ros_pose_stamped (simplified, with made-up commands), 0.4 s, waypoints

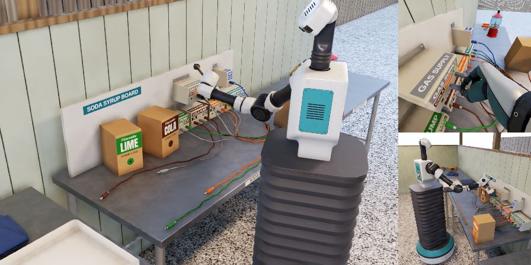R 542 -608 210, 52 -24 -82, -41 -91 0, 0, tips 12 41 123, 17 54 125, 6 44 68, -9 41 60, -21 40 55. Base. Camera -5 1452 1053, 24 -86 -44, -96 -27 1
pose: {position: {x: 0.5417, y: -0.6085, z: 0.2098}, orientation: {x: 0.933, y: -0.201, z: 0.292, w: 0.066}}
gripper: {position: 0.0000}
thumb: {thumb_x: 0.0124, thumb_y: 0.0406, thumb_z: 0.1229}
index: {index_x: 0.0166, index_y: 0.0539, index_z: 0.1245}
middle: {middle_x: 0.0063, middle_y: 0.0438, middle_z: 0.0678}
ring: {ring_x: -0.0095, ring_y: 0.0411, ring_z: 0.0601}
little: {little_x: -0.0211, little_y: 0.0403, little_z: 0.0545}
base: {forward: 0.0000, left: 0.0000, turn_left: 0.000}

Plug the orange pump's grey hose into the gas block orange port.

pose: {position: {x: 0.5518, y: -0.6094, z: 0.2067}, orientation: {x: 0.933, y: -0.199, z: 0.294, w: 0.062}}
gripper: {position: 0.0002}
thumb: {thumb_x: 0.0161, thumb_y: 0.0430, thumb_z: 0.1221}
index: {index_x: 0.0174, index_y: 0.0491, index_z: 0.1232}
middle: {middle_x: 0.0062, middle_y: 0.0437, middle_z: 0.0683}
ring: {ring_x: -0.0096, ring_y: 0.0406, ring_z: 0.0602}
little: {little_x: -0.0208, little_y: 0.0404, little_z: 0.0546}
base: {forward: 0.0002, left: 0.0000, turn_left: 0.001}
